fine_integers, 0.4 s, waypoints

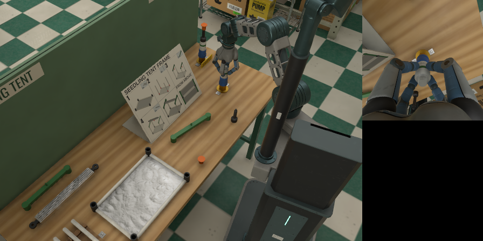R 391 495 133, -1 0 -100, 0 -100 0, 30, tips 0 -24 157, 24 0 157, 0 25 157, -24 0 157. Base. Camera -911 157 1336, 58 26 -77, 41 -91 0
39056,49470,13319,-31391,-65,115,2971,0,-2401,15718,2449,0,15663,0,2470,15672,-2428,0,15713,0,0,0

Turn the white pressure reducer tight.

39055,49485,13330,-31291,-2641,134,3963,0,-3009,15757,3052,0,15695,0,3077,15705,-3041,0,15753,12,2,-1
